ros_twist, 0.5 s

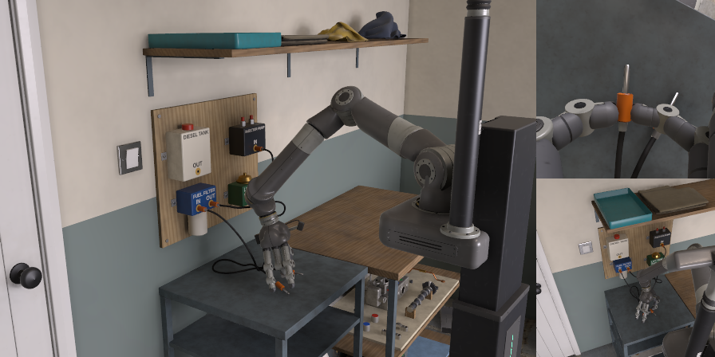R 503 102 839, -34 -10 -93, -44 90 6, 10, tips 0 -19 157, 30 103 173, 0 14 160, -30 106 170. Camera -529 1396 1600, 63 -73 -26, -76 -65 -1

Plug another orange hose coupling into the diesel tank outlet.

twist: {linear: {x: 0.000, y: 0.000, z: 0.006}, angular: {x: 0.00, y: 0.00, z: 0.00}}
gripper: {position: 0.000}
thumb: {thumb_x: 0.000, thumb_y: 0.000, thumb_z: 0.000}
index: {index_x: 0.000, index_y: 0.002, index_z: -0.001}
middle: {middle_x: 0.000, middle_y: 0.000, middle_z: 0.000}
ring: {ring_x: 0.000, ring_y: -0.016, ring_z: 0.008}
